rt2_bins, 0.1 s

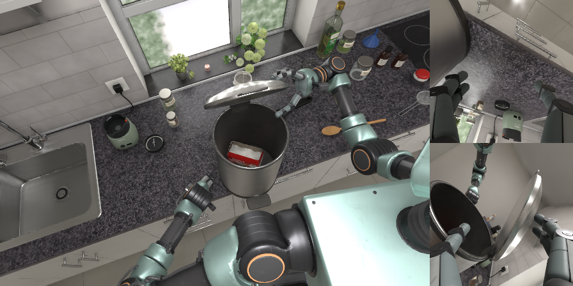R 499 78 423, -41 90 15, 46 6 88, 110, tips 0 -64 146, 12 64 147, -12 63 147. L 349 396 115, 41 10 -90, -53 83 -15, 114, tips 0 66 146, 12 -65 147, -12 -64 147. Camera 32 281 1088, 46 2 -89, -14 -99 -9

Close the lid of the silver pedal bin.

0 125 125 127 134 116 125 32 128 128 128 128 128 128 128 128 128 114 122 116 130 122 116 24 128 128 128 128 128 128 128 128 128
